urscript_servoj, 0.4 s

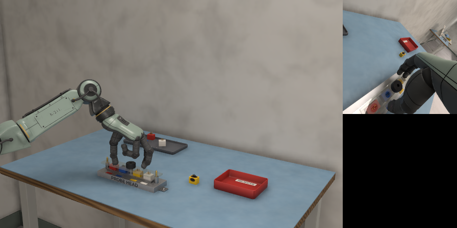R joints 41 -2 117 -24 -86 38, 372 -349 68, 0 0 -100, 10 -100 0, 77, tips 19 8 148, 31 102 150, 8 105 149, -13 48 80. Torso joints 681. Camera -849 -827 592, 93 26 -27, 27 -96 0
servoj([0.7212, -0.0421, 2.0502, -0.4225, -1.5090, 0.6685])
rq_move(86)
set_thumb([0.019, 0.008, 0.148])
set_index([0.031, 0.102, 0.150])
set_middle([0.008, 0.105, 0.149])
set_ring([-0.013, 0.048, 0.080])
set_torso([0.681])

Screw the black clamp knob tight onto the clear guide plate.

servoj([0.7372, -0.0258, 2.0817, -0.3946, -1.5327, 0.6023])
rq_move(92)
set_thumb([0.019, 0.009, 0.148])
set_middle([0.008, 0.103, 0.149])
